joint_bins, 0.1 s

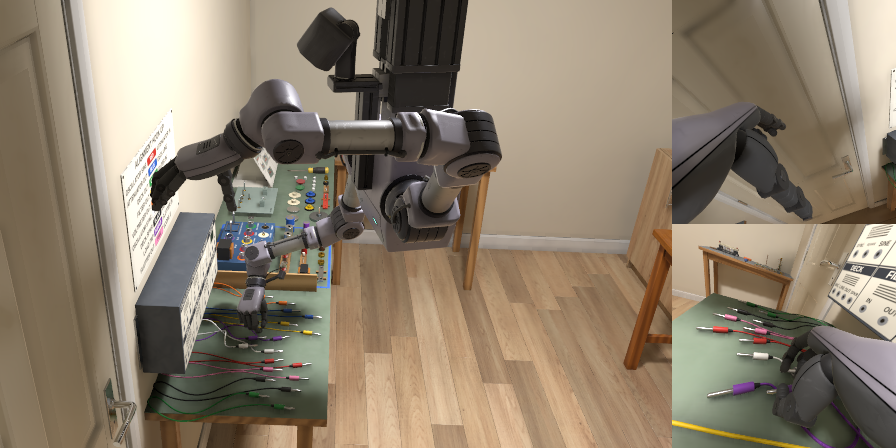R joints -7 25 79 75 -71 -71, 312 -295 835, -18 27 -94, 57 81 12, 6, tips 15 31 109, 22 61 110, 5 44 74, -11 40 66, -27 38 59. L joints 0 138 86 -22 50 164, 502 367 1620, 13 -18 -98, -98 15 -16, 96, tips 15 12 123, 26 -105 124, 5 -106 125, -16 -106 122, -40 -102 103. Torso joints 655. Base. Camera 527 1375 2103, -23 -86 -47, -97 23 4

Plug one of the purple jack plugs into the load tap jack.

139 127 114 127 125 123 16 128 128 128 128 128 128 128 128 128 128 128 128 128 128 128 128 128 128 128 128 128 255 128 128 128 128 128 128 128 128 128 128 128 128 128 128 128 128 128 128 128
